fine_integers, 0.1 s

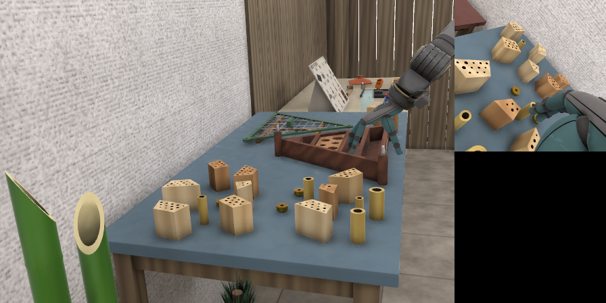R 337 475 163, 0 -1 -100, 97 26 0, 81, tips 13 -10 103, 20 89 104, 5 90 105. Base. Camera -72 1473 491, 62 -73 -28, -78 -63 -8
33684,47550,16302,19042,24880,-189,8060,1265,-1034,10330,1978,8893,10430,532,8960,10529,0,0,0

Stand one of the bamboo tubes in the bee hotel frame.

32901,48282,15854,18984,25029,20,8060,1258,-1031,10331,1985,8896,10429,537,8961,10529,2,0,1
